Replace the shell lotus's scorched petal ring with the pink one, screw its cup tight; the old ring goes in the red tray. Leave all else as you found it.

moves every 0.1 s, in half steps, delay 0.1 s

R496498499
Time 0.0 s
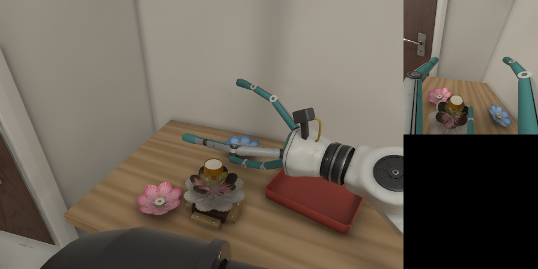C531 R508568368426507567566523572175t500404700i583548700m417548700e595595244

R496496499498496500500t500506500i495497500m505497500
R496492501496492499500t500512500i490494500m510494500
R495484503490484498500t500512500i490494500m510494500
R495478505486474498500t500511500i491495500m509495500
R495470505481468495500t500511500i490495500m510495500
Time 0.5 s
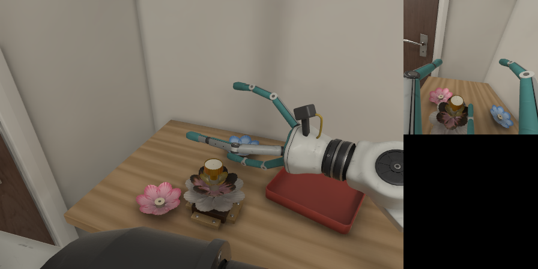C531 R508567368423508564563524573156t500416700i573542700m427542700e596595246

R495468505477462492500t500511500i491495500m509495500
R493464505476462486500t500511500i491495500m509495500
R493464507477462482500t500511500i491494500m509494500
R491464507476464476500t500511500i491494500m509494500
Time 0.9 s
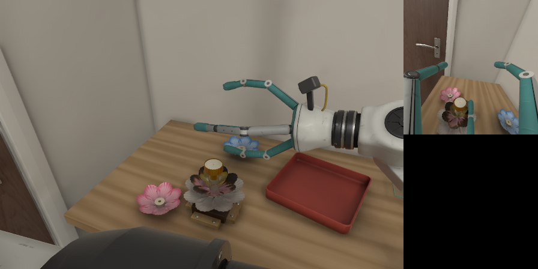C531 R507563367413518546549531581129t500430700i562536700m438536700e599590260

R491464505476468472500t500511500i490494500m510494500
R489464504477472468500t500511500i490495500m510495500
R489464504478474464500t500511500i490495500m510495500
R487466504478478460500t500512500i490494500m510494500
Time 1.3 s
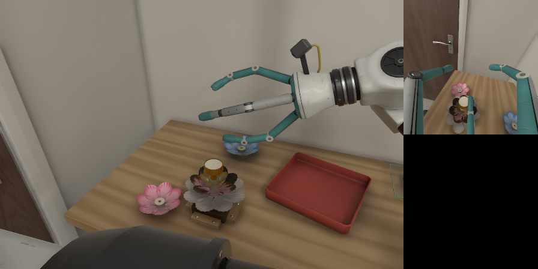C531 R505559367410535526538536585100t500445700i549528700m451528700e601580279

R487466504481480458500t500512500i490494500m510494500
R488468502481484456500t500512500i490494500m510494500
R488468502483488455500t500505500i490494500m510494500
R486474502484492453500t500505500i495497500m505497500
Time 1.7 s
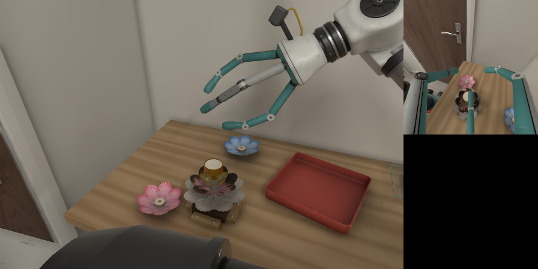C531 R504556367418556510536538585070t500461700i537521700m463521700e598567297

R484484501486496451500t500502500
R484496499488500451500t500510498i491495498m509495498
R484506499490502452500t500501500i498499500m502499500
R484518499490506452500
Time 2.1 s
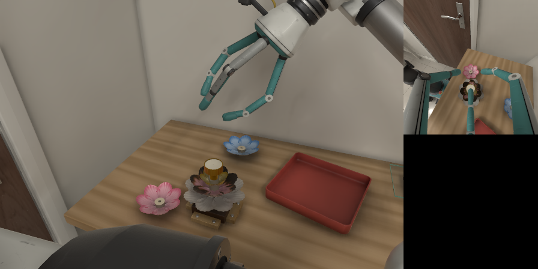C531 R504554367435576501543535583054t500467699i529517699m471517699e594553310

R484530499492508452500e473434538
R484542499494510452500t500499500e479430527
R484552497496512453500e478426525
R484560497496514453500e478430521
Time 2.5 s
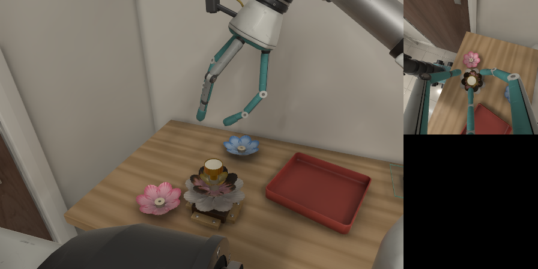C531 R503560367457590498554527580055t500466700i529517700m471517700e589542318

R484570497498518453500e474440522
R484574497499518455500e469456525
R486578498501518460500e467458525
R488570498502516466500e472468522
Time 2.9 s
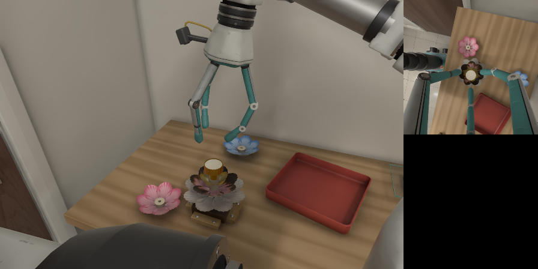C531 R502571367482598499566513574055t500466700i529517700m471517700e584531322

R490556498500514474500e477474516
R492536497501536484500
R496518497499572492500
R498506498501608496500
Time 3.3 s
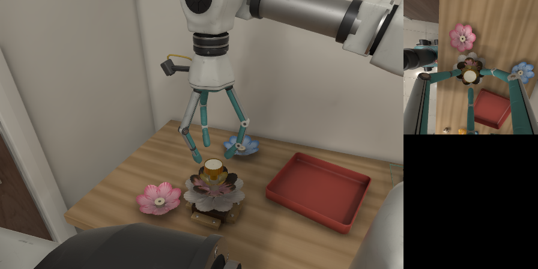C531 R502581367498600500575501566055t500466700i529517700m471517700e579526326

R498500500500626498500
R496498499500634500500
R496498499500636500500
R498498500500638500500e505484493
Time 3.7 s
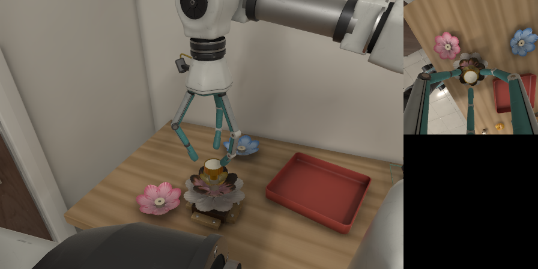C531 R502582367500600500600500510055t500466700i529517700m471517700e579525326

R498498498500638500500
R498498498500610500500
R496498497500570500500
hold
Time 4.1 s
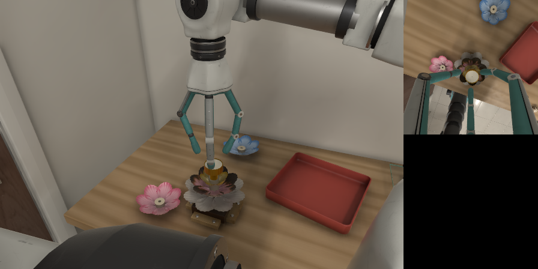C531 R502583367500600500580500440055t500466700i529517700m471517700e579522325

hold
hold
hold
R501506496t500501500i498499500m502499500
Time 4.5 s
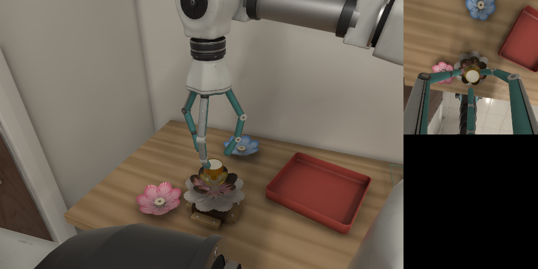C531 R502583367500600500571500429055t500466700i529517700m471517700e579522325

R503516492t500506499i493496498m507496498
R503528492t500502500i499500500m501500500
R501534494
R499532496i503502501m497502501
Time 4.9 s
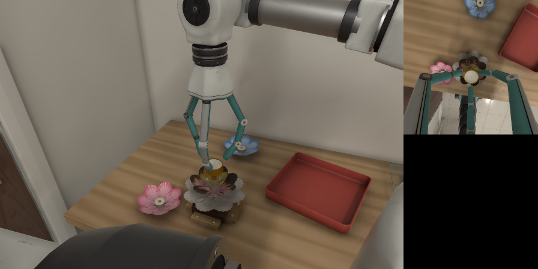C531 R503586366500600500571500429048t500469699i526515699m474515699e580523324

R498524498t500499500
R498514498
hold
hold
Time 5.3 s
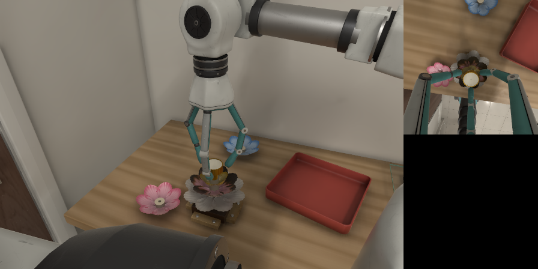C531 R503590366500600500571500429051t500468700i528516700m472516700e581526324

Rt500503500i497498500m503498500
Rt500509500i493495500m507495500
Rt500512500i490494500m510494500
Rt500504499i495497499m505497499
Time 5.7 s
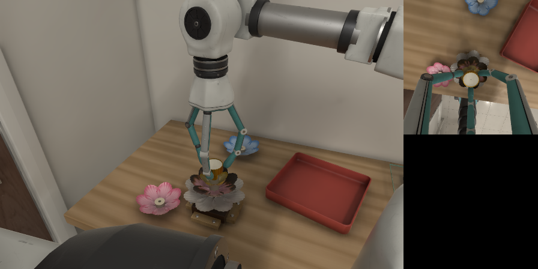C531 R503590366500600500571500429039t500474700i523513700m477513700e581526324

Rt500509496i486492495m513493495
Rt500517494i476486491m523487491
Rt500521493i472484489m527485489
Ri473484489
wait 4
R496494499
hold
hold
R496494497
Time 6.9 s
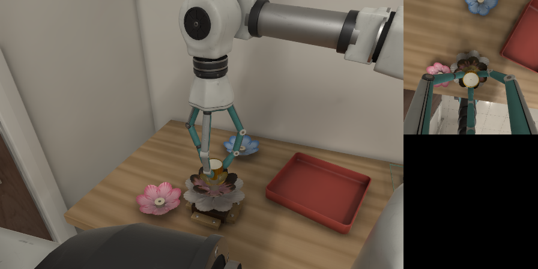C531 R503590366500600500571500429033t500477698i521512699m480512699e581526324

R496494497502490498500
R496494497502452498500
R496496497500410500500
R496496497500380500500i474482489
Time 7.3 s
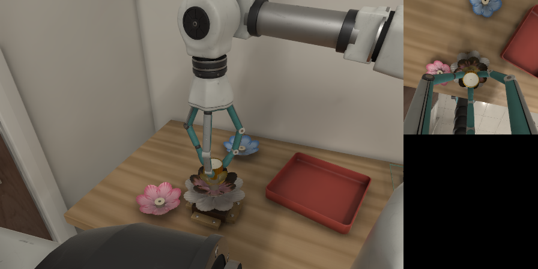C531 R503590366501600500579500439033t500477698i520513699m480511699e580526325

R496496497500366500500e502514500
R496496497500362500500
R496496497500360500500
R498496500500360500500
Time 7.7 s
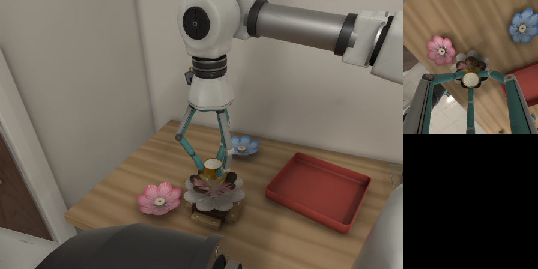C531 R503590366500600500600500507033t500477698i520512699m480511699e580528325

R498496500500360500500e502508498
R496496499500360500500
R496496497500360500500
R496496497500360500500
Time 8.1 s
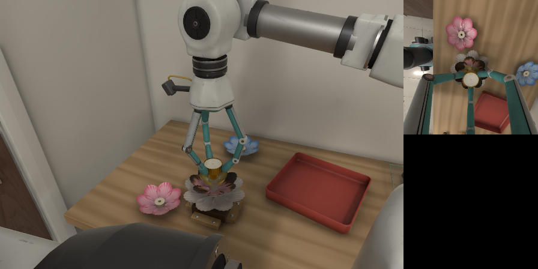C531 R503590366500600500566500575033t500477698i520512699m480511699e580529325

R498496498500360500500
R498496498500360498500
R498496500500360498500
R496496499498360498500
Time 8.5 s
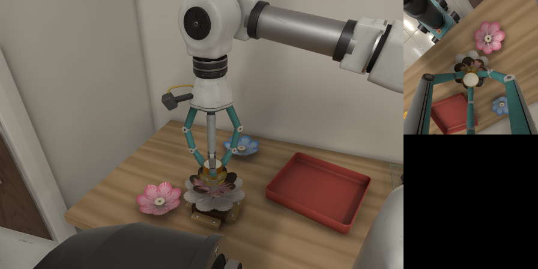C531 R503590366500600501495499600033t500477698i520512699m480511699e580531325

R498496500498370500500t500519495i474481489e502504498
R498496498498408500500
R498496498500450500500
hold
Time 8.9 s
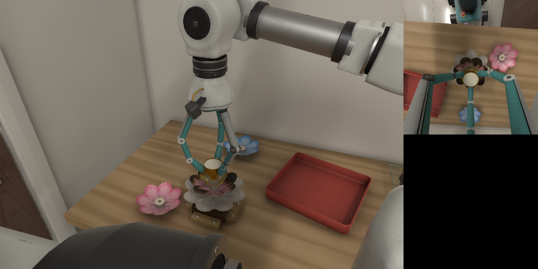C531 R503590366500600500435500576034t500477698i521511699m480511699e580532326

hold
R496496497500498500500
hold
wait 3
Rt500514496i481487493m518490494
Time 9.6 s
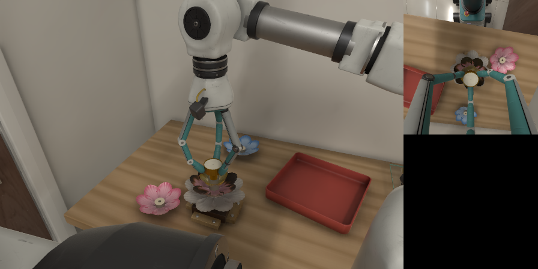C531 R503590366500600500432500573035t500475699i521512699m479511699e580532326

Rt500504499i495496498m505497498
Rt500499500i501500500m499500500
Rt500499500i501501500m499501500
Rt500499500i502501500m499501500
Rt500498500i502501500m499501500
Rt500497500i502501500m499501500
R498498500t500498500
R498498500500510500500t500501500
R498498500500550500500t500501500i502501500m499501500
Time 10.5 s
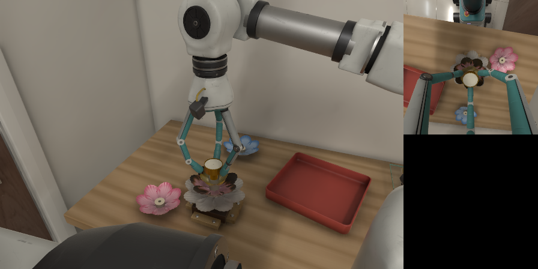C531 R503589366500600500431500573043t500471699i524513699m476513699e580532326

R498498498500594500500t500499500m498501500
R498498498500628500500t500498501i501501500m498501500
R498498498500642500500m499501500
R498498498500646500500
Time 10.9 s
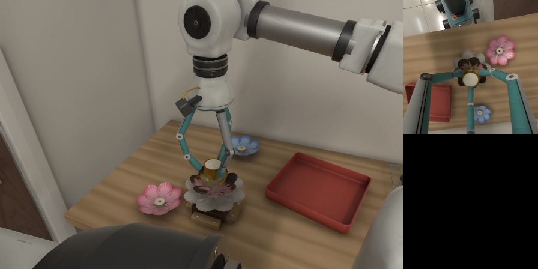C531 R503589366500600500465500594045t500471699i526514699m475514699e580532326

R498498498500648500500e505488495
R498498498500648500500
R498496498502650500500
R498496498502650498500
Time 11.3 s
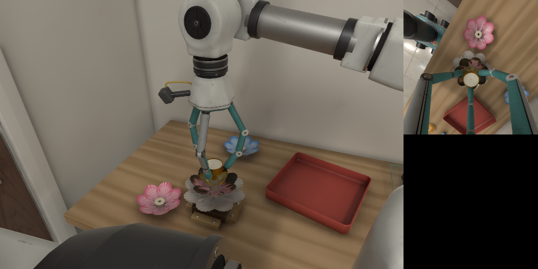C531 R503589366500600500544500590046t500471700i526514699m474515699e580530325

R496498497500650500500
R496498499500648500500
R496498499500648500500e505488495
R496496499500648500500
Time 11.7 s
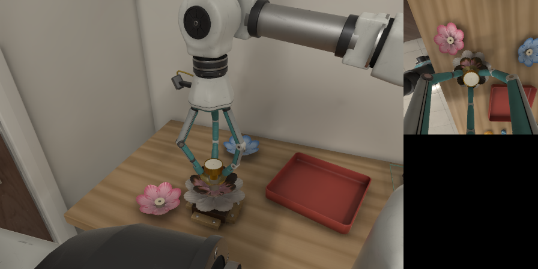C531 R503589365500600500596500528046t500471700i526514699m474515699e581529325

R496498497500648500500
R498498498500648500500
R498498498502648500500e503482492
R498498498502648500500
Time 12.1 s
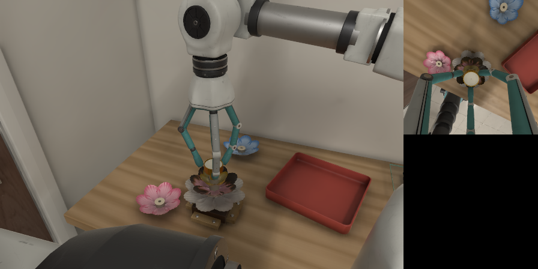C531 R503589365500600500586500448046t500471700i526514699m474515699e581526325

R496496497500650500500
R496498499500650500500
R498498500500650500500
R498498500500648500500
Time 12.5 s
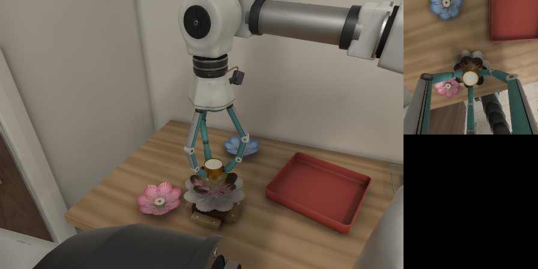C531 R503589365500600500520500402046t500471700i526514699m474515699e581523324

R498496498500648500500e501480494
R498498500500648500500
R498498500500648500500
R498498500500648500500
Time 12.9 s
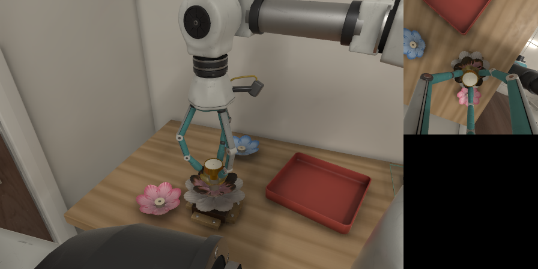C531 R503589365500600500442500419046t500471700i526514699m474515699e581520323

R498498498500648500500
R498498500500648500500
R498498500500638500500
R498498500500598500500
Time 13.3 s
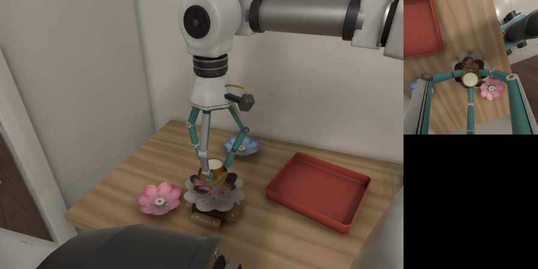C531 R503589366500600500401500488046t500471700i526514699m474515699e580518323

R498498498500556500500
hold
R496498497t500504500i497499500m503499500
Rt500505500i492496500m507496500
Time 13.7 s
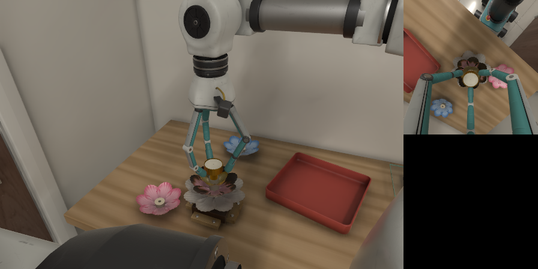C531 R503589366500600500405500531046t500471700i526514699m474515699e580516322

Rt500506500i496498500m508495500
Rt500505500i496497500m499500500
Rt500505498i494497498m506497498
Rt500513495i483491494m517491494
Rt500516494i479488492m522488492
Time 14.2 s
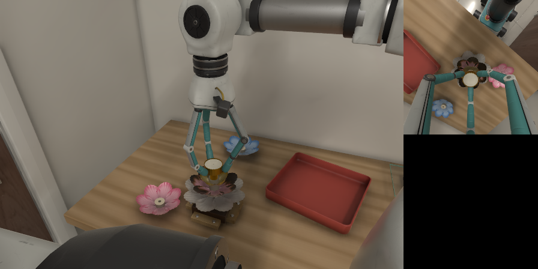C531 R503589365500600500405500531036t500476699i520512699m478513699e580516322

Rt500515496i480489493m521488493
R498496500500488500500e503496496
R498496500500448500500
R498496500500406500500
R496498499500372500500
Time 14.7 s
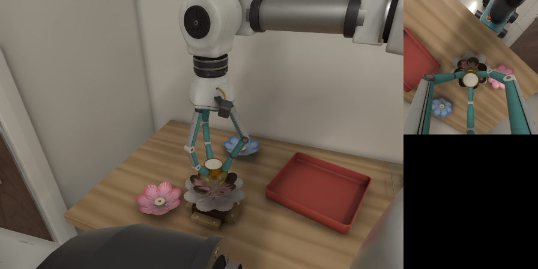C531 R503589366500600500403500524034t500477699i519512699m478512699e580516322

R498498500500358498500
R496498499500352498500
R496498499500352498500
R496498499500352500500m522490493e504516501
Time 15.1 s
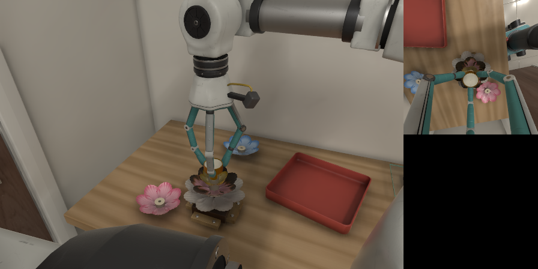C531 R503589366500600500412500453034t500477699i519512699m478512699e580519323

R496498499500352500500
R494498499500350500500t500515496i479488493m523489493
R494498499500350500500t500518495i476487491m525487491
R494498499500350500500t500520494i473485490m528486490
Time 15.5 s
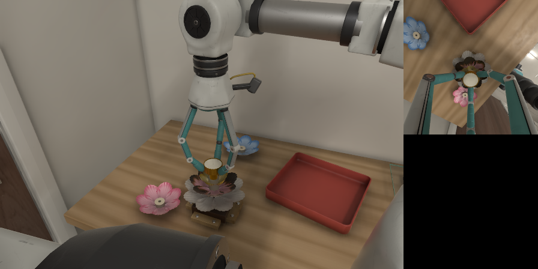C531 R503589366500600500475500403034t500477699i520511699m479512699e580522324

R496498497500350500500t500521493i472485489m529485489
R494498497500350500500
R494498497500350500500i471485489e502512500
R494498497500352500500
